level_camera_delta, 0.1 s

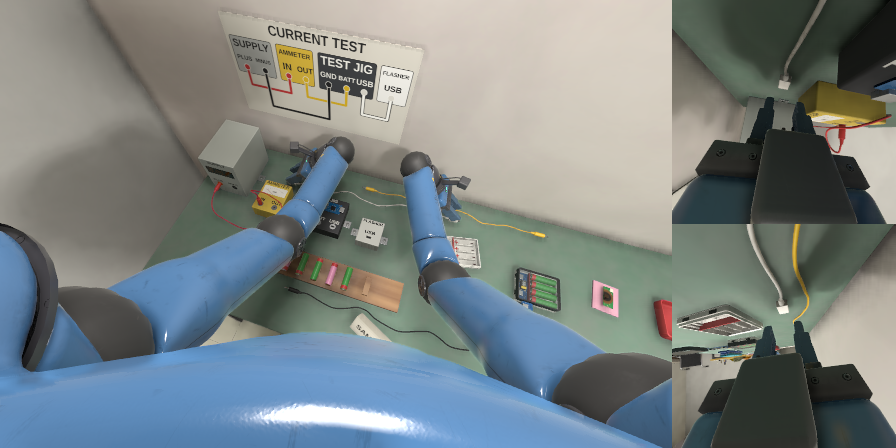R 357 731 435, 68 71 -19, 27 0 96, 29. L -138 731 571, -68 71 19, -27 0 -96, 29. Base. Camera 782, 0 88 47, 100 0 0

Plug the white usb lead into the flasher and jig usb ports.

R501506501500500500495 L501505501500500500495 B500500500
